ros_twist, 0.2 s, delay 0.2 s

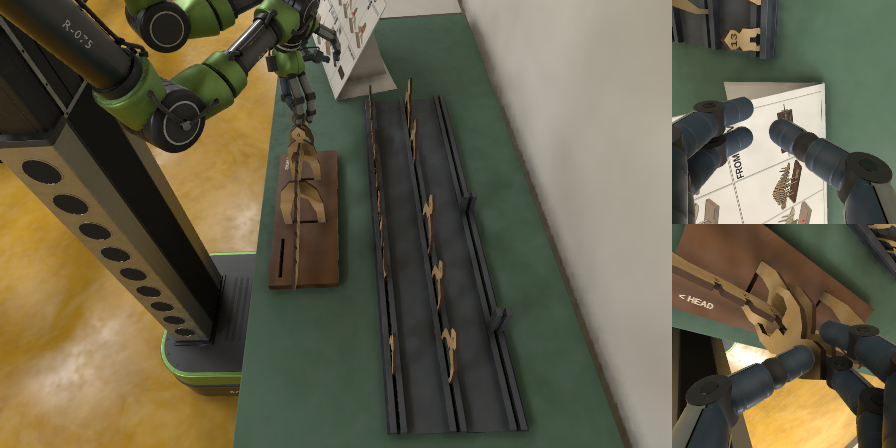R 318 113 190, 8 -44 -89, 60 -70 40, 0, tips 0 11 135, 12 32 147, -12 21 150. L 375 411 137, 50 1 -87, -87 -1 -50, 11, tips 0 -1 140, 12 -29 147, -12 -29 147. Base. Camera 451 -653 810, -6 59 -80, 100 0 -7

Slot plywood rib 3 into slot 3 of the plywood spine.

right_twist: {linear: {x: -0.002, y: -0.001, z: -0.024}, angular: {x: 0.01, y: 0.00, z: 0.00}}
right_gripper: {position: 0.000}
right_thumb: {thumb_x: 0.000, thumb_y: 0.000, thumb_z: 0.000}
right_index: {index_x: 0.000, index_y: 0.000, index_z: 0.000}
right_middle: {middle_x: 0.000, middle_y: 0.000, middle_z: 0.000}
left_twist: {linear: {x: 0.000, y: 0.000, z: 0.000}, angular: {x: 0.00, y: 0.00, z: 0.00}}
left_gripper: {position: 0.011}
left_thumb: {thumb_x: 0.000, thumb_y: 0.000, thumb_z: 0.000}
left_index: {index_x: 0.000, index_y: 0.000, index_z: 0.000}
left_middle: {middle_x: 0.000, middle_y: 0.000, middle_z: 0.000}
cmd_vel: {linear: {x: 0.000, y: 0.000}, angular: {z: 0.00}}
